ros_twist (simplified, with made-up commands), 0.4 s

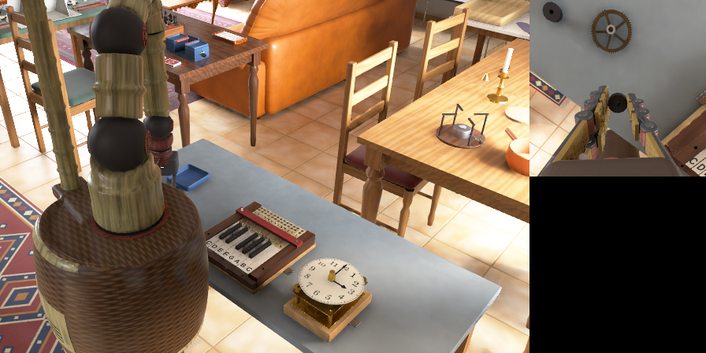R 280 292 85, 1 1 -100, 78 -62 0, 25. Base. Camera -384 -969 1095, 54 64 -54, 77 -64 2

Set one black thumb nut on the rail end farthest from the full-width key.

twist: {linear: {x: 0.099, y: -0.080, z: 0.061}, angular: {x: 0.00, y: 0.00, z: 1.02}}
gripper: {position: 0.000}
cmd_vel: {linear: {x: 0.000, y: 0.000}, angular: {z: 0.000}}
